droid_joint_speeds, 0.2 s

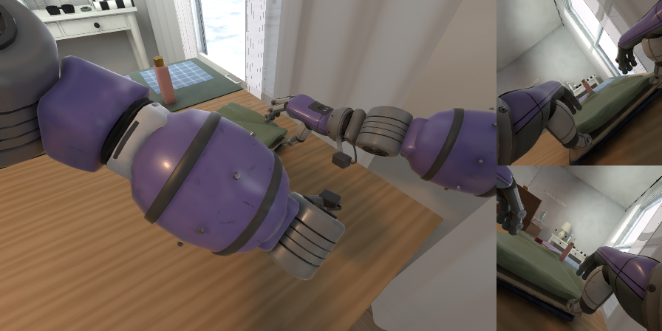R joints 88 72 -62 113 31 -13 46, 612 -210 76, 53 30 -79, 69 39 61, 52, tips 15 13 124, 21 80 126, 4 80 125, -12 80 121. L joints 142 -10 -119 112 42 -115 140, 512 -66 77, 59 17 -79, -75 -23 -62, 52, tips 15 -13 124, 21 -80 125, 4 -80 125, -13 -80 121. Torso joints 224. Base. Head -16 45. Camera 218 -22 386, 68 -19 -71, -27 -96 0

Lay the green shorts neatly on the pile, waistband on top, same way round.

[0.04, 0.16, 0.00, 0.12, 0.15, 0.02, -0.06, 0.46, 0.000, 0.000, 0.000, 0.000, 0.000, 0.000, 0.000, 0.000, 0.000, 0.000, 0.000, 0.000, 0.15, -0.12, 0.04, 0.03, 0.23, 0.00, 0.11, 0.46, 0.000, 0.000, 0.000, 0.000, 0.000, 0.000, 0.000, 0.000, 0.000, 0.000, 0.000, 0.000, 0.008, 0.000, 0.000, 0.00, 0.00, 0.00]
